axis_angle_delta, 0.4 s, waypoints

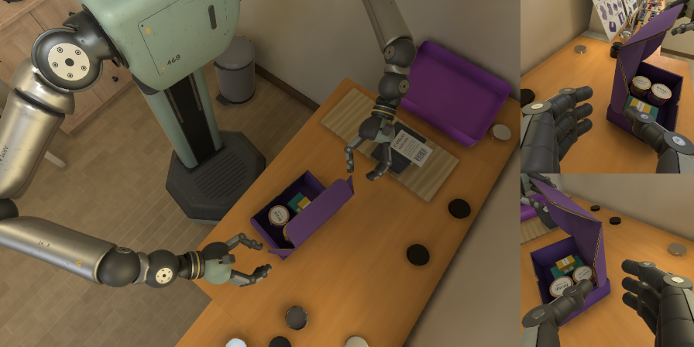R 572 -175 180, 46 75 -48, 86 -52 1, 35, tips 0 -27 145, 23 26 146, 0 26 146, -23 26 146. L 578 189 179, 43 -76 -48, -87 -50 0, 38, tips 0 30 145, 23 -26 147, 0 -26 147, -23 -26 147. Base. Camera 634 -226 957, -27 24 -93, 65 76 0

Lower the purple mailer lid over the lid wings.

right position: 3.6 0.6 -0.1; rotation: 0.27 -0.10 0.96 17.5; gripper: 3.7; thumb: 0.0 -0.1 0.0; index: 0.0 0.0 0.0; middle: 0.0 0.1 0.0; ring: 0.0 0.1 0.0
left position: 3.6 -0.8 -0.2; rotation: -0.28 -0.07 -0.96 17.6; gripper: 3.7; thumb: 0.0 -0.1 0.0; index: 0.0 -0.1 0.0; middle: 0.0 -0.1 0.0; ring: 0.0 -0.1 0.0
base: 0.0 0.0 0.0
